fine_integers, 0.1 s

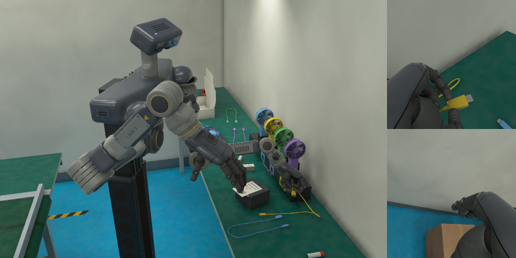R 385 -479 559, 0 0 -100, 100 0 0, 96, tips 15 -12 123, 21 106 124, 4 106 125, -13 107 122, -28 104 102. L 578 152 110, 7 -40 -91, -98 -18 0, 5, tips 18 -32 106, 19 -60 108, 6 -45 63, -10 -43 56, -22 -42 51. Base. Camera 549 -1207 1051, -26 87 -43, 96 27 -4
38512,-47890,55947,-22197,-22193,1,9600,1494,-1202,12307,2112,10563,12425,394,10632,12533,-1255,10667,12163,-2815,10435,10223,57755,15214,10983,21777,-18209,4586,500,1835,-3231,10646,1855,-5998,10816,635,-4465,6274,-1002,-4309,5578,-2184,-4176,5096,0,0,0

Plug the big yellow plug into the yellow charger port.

38522,-47893,55940,-22208,-22204,0,9600,1492,-1200,12307,2112,10562,12425,393,10631,12533,-1256,10666,12164,-2815,10434,10224,57348,16730,10997,23830,-15945,4986,0,1840,-3830,10347,1969,-5293,10421,636,-4466,6266,-993,-4267,5570,-2147,-4174,5096,4,-3,-2
